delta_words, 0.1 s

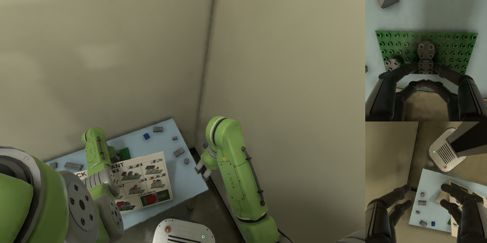R 108 620 225, 0 100 0, -76 0 -65, 60, tips 18 -38 146, 18 37 147, -18 37 147, -18 -38 147. L -392 900 354, 3 100 -9, 93 1 38, 25, tips 19 19 146, 18 -21 146, -18 -5 141, -18 5 141. Base. Camera 932, 0 81 58, 100 0 0

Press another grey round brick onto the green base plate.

R right 0 tipaway 0 open 1t500499500i500500500m500500500r500499500 L right 1 down 6 near 1 close 15t500474488i500539481m500521488r500479487 B500500500
